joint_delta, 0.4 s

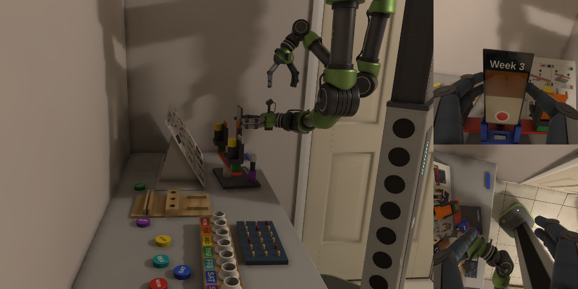R joints -6 -2 135 30 -102 145, 422 -132 368, 0 0 -100, -57 -82 0, 97, tips 0 -58 145, 12 56 147, -12 57 146. L joints -49 -13 84 -102 -57 -158, 462 133 245, 69 72 -1, 72 -69 0, 65, tips 0 41 144, 12 -41 146, -12 -41 146. Torso joints 803. Base. Camera -309 1396 578, 55 -79 -28, -82 -58 2

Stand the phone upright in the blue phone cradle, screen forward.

R500500500500500500499t500499500i500500500m500500500 L500508473488496522485t500466491i500529494m500528494 B500500500
